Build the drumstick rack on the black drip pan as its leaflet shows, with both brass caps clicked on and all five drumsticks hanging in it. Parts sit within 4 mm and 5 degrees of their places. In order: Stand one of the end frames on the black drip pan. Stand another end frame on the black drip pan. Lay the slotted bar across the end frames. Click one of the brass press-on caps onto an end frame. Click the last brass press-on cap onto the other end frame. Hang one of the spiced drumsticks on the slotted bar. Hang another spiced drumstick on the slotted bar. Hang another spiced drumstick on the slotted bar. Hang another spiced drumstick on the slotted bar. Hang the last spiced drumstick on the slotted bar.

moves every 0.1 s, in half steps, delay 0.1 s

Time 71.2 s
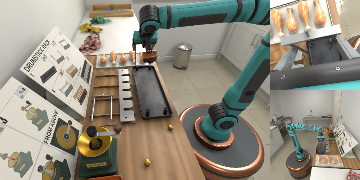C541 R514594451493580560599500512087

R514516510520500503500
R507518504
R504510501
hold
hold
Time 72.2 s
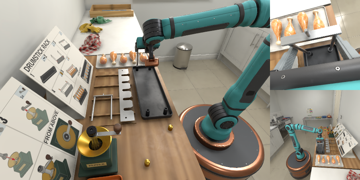C541 R516599455491570571599500512087

R502510500
R502506500
R502502499
hold
hold
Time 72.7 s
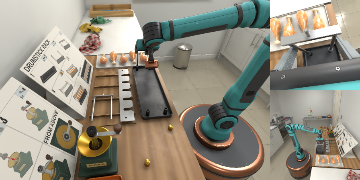C541 R516602455491569571599501512087

R502508499
R502518499
R502526499
R502526499
R502524500
R502522500
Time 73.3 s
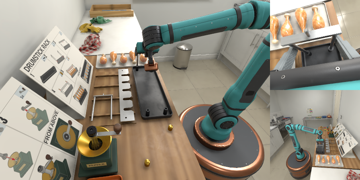C541 R516606455491569571599501512087

R502514500
R502506499
hold
hold
R502498499500500500517
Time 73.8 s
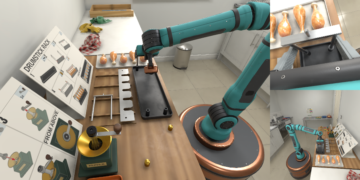C541 R516609455491569571599500512087

hold
hold
R502498500
R502488492500500500505
R506470477
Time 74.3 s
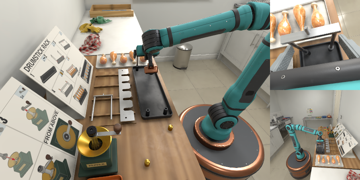C541 R516609455491569571599500512109

R507444465
R508422461
R506416468
R506426477
R505448487
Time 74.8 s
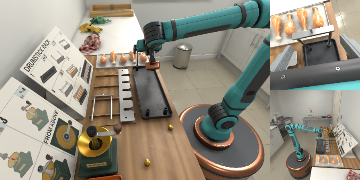C541 R517598449491569571599500513109

hold
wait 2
R502498500
hold
R496502493496500501500
R482510479486500499500
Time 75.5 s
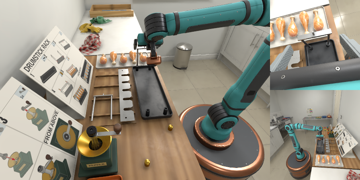C541 R517591447491569571599500512109

R468520463472500497500
R456526452462500495500
R452532445456500495500
R449532440454500495500
R447532438453500497500
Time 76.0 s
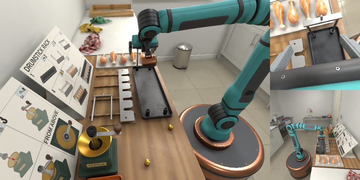C541 R509597438493584553599500512109

R447530438453500497500
R447530438454500495500
R447530438452500494500
R447530438452500494500
R447528438451500496500
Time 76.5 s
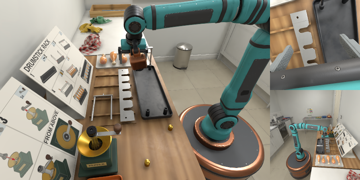C541 R497604424497598521599500512109

R448528436451500496500
R448526436451500496500
R447526438452500494500
R447524438454500495500
R448524436454500495500
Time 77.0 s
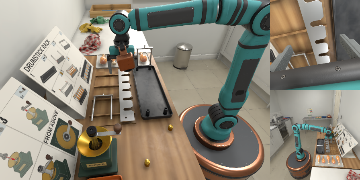C541 R486610410502599486599500512109

R448522436451500496500
R447522438451500496500
R447522438451500496500
R447522438454500495500
R449520438454500495500
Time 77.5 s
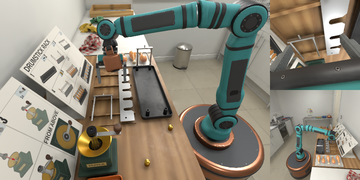C541 R474616396505588453599500512109

R455516448460500496500
R465512458466502498500
R478506472478502499500
hold
hold
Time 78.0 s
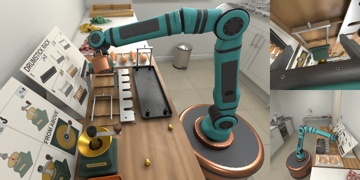C541 R465619387508573432599500511109

hold
hold
hold
R504512484
R505528470
R506542458
